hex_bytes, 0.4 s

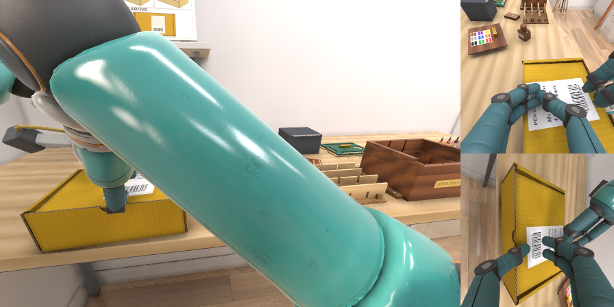R -173 154 264, -35 74 57, -18 -65 74, 18, tips 0 -20 145, 12 15 146, -12 16 147. L -186 160 360, 71 70 4, 5 1 -100, 0, tips 0 5 145, 12 -3 146, -12 -2 143. Base. Head -10 22. Camera 1056, 0 37 93, 100 0 0

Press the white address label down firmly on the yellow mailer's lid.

8117A77A5800800800E0380082C7FF8008008008008008007F880080D800800800FFE800800800800800800800800800800800800800800
